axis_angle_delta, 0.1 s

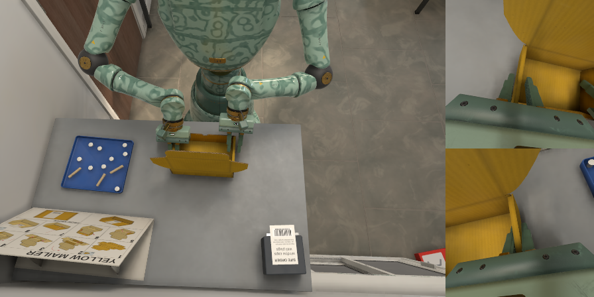R 477 -135 24, 64 -1 -77, -1 -100 1, 9. L 445 75 72, 59 -3 -81, -2 -100 2, 24. Base. Camera 833 68 1029, -37 -3 -93, -6 100 -1

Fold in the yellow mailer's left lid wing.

right position: 0.1 0.1 -0.5; rotation: 0.05 -0.91 -0.41 0.6; gripper: 0.0
left position: -0.2 1.4 2.1; rotation: -0.74 0.67 -0.07 6.8
base: 0.0 0.0 0.0
